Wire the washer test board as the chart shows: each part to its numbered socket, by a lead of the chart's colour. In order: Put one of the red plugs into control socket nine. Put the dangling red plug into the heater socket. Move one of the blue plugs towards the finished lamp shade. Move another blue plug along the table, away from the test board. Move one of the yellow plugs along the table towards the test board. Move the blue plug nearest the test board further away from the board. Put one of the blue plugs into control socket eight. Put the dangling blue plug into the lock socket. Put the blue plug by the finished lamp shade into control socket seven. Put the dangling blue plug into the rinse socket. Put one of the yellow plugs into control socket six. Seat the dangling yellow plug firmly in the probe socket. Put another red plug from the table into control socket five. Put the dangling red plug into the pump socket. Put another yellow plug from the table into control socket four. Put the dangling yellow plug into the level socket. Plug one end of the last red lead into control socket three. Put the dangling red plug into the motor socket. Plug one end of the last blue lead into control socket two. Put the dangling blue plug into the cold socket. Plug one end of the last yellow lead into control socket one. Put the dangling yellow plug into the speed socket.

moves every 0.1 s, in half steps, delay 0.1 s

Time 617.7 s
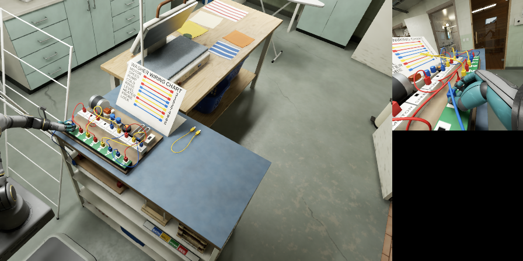C547 R365794510548556568583495445010t515529604i519552605m503551605e321723431

R496526511
R496518509
R501516506
R503514507
R503508505
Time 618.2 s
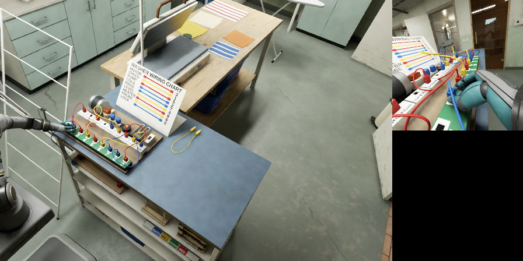C547 R365795510548556567583494445009t516530604i518553606m503552605e321724432

R504502503
R506496501
R506492501
hold
hold
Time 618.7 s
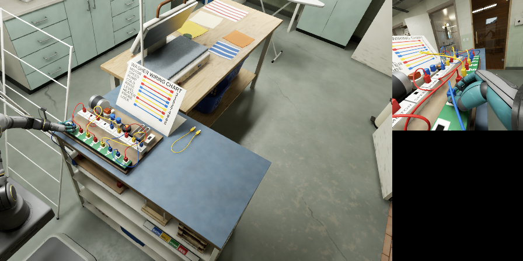C547 R365795510547557567584495445009t516530604i518553605m502551605e321723431

hold
hold
R504496501
Rt502533482i499475488
Rt501524489i499482493m501492496
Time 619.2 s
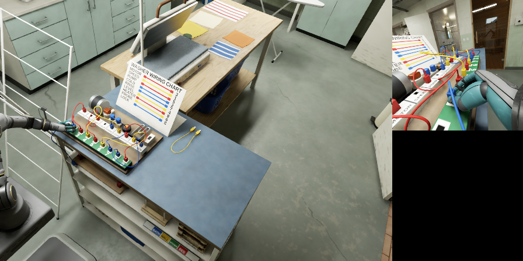C547 R365795510547557567584495445009t515530604i517553605m502551605e321723431

Rt499504498i500496498m501502499
Rt498490501i500506500m500509500
Rt498488501i501508500m500510501
Rt498488500i501508500m501509501
Rt499494500i500504500m501503500
